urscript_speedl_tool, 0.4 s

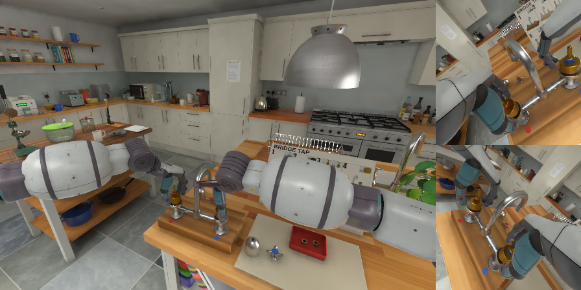R 9 475 556, 0 100 0, -11 0 99, 58, tips 22 18 153, 30 97 155, 6 96 154. L -172 476 638, 1 100 -1, -49 0 -87, 57, tips 21 -19 153, 29 -97 155, 6 -95 154. Base. Head 23 22. Camera 618, 0 38 93, 100 0 0

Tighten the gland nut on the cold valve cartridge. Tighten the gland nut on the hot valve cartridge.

speedl(in_tool([0.000, -0.001, 0.003, 0.00, -0.02, -0.18]), a=5) # right
rq_move(160) # right
set_thumb([-0.001, 0.013, 0.000]) # right
set_index([0.000, -0.016, 0.000]) # right
set_middle([0.000, -0.017, 0.000]) # right
speedl(in_tool([0.000, 0.000, 0.003, 0.01, -0.02, -0.19]), a=5) # left
rq_move(161) # left
set_thumb([0.001, -0.013, 0.000]) # left
set_index([0.000, 0.019, 0.000]) # left
set_middle([0.000, 0.013, 0.000]) # left
set_base([0.000, 0.000, 0.000])
set_head([0.00, 0.00])
